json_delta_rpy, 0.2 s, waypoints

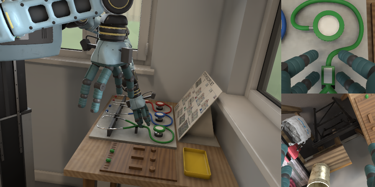R 535 -68 334, 0 0 -100, 0 100 0, 112, tips 19 -66 131, 19 66 131, -19 66 131, -19 -66 131. L 381 389 59, 36 19 -91, 46 -89 0, 27, tips 19 22 131, 19 -22 131, -19 -21 130, -19 20 130. Base. Camera 868 -474 522, -49 81 -31, 83 54 9

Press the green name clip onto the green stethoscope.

{"right": {"position": {"x": 0.1, "y": -0.3, "z": 0.0}, "rotation": {"roll": 0.0, "pitch": -0.1, "yaw": 0.0}}, "left": {"position": {"x": 1.0, "y": -0.1, "z": 11.1}, "rotation": {"roll": 0.0, "pitch": 0.0, "yaw": 0.2}, "thumb": {"thumb_x": 0.0, "thumb_y": 0.1, "thumb_z": 0.0}, "index": {"index_x": 0.0, "index_y": -0.1, "index_z": -0.1}, "middle": {"middle_x": 0.0, "middle_y": -1.0, "middle_z": 0.5}, "ring": {"ring_x": 0.0, "ring_y": 1.8, "ring_z": 0.4}}, "base": {"forward": 0.0, "left": 0.1, "turn_left": 0.0}}
